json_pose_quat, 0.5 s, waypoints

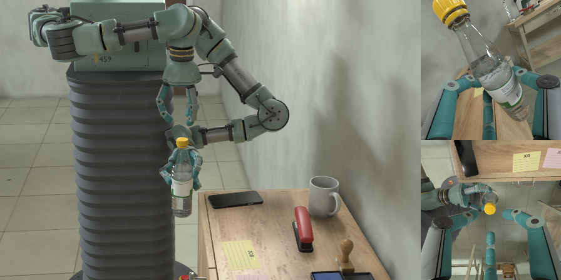R 425 174 303, 0 0 -100, 85 -52 0, 50, tips 0 -33 146, 28 16 147, -28 16 147. L 421 188 122, 100 3 -9, 3 -100 0, 43, tips 0 48 147, 12 -16 141, -14 -15 142. Camera 1843 121 815, -92 8 -38, 8 100 1
{"right": {"position": [0.425, 0.174, 0.303], "rotation": [0.001, -0.872, -0.489, -0.002], "gripper": 0.050, "thumb": [0.000, -0.033, 0.146], "index": [0.028, 0.016, 0.147], "middle": [-0.028, 0.016, 0.147]}, "left": {"position": [0.421, 0.188, 0.122], "rotation": [0.007, -0.738, -0.011, -0.675], "gripper": 0.043, "thumb": [0.000, 0.048, 0.147], "index": [0.012, -0.016, 0.141], "middle": [-0.014, -0.015, 0.142]}}

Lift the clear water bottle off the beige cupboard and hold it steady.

{"right": {"position": [0.423, 0.174, 0.304], "rotation": [0.005, -0.870, -0.492, -0.004], "index": [0.029, 0.016, 0.147], "middle": [-0.029, 0.016, 0.147]}, "left": {"position": [0.421, 0.189, 0.122], "rotation": [0.006, -0.738, -0.006, -0.675], "gripper": 0.029, "thumb": [0.000, 0.014, 0.138], "index": [0.005, 0.007, 0.132], "middle": [-0.005, 0.004, 0.133]}}
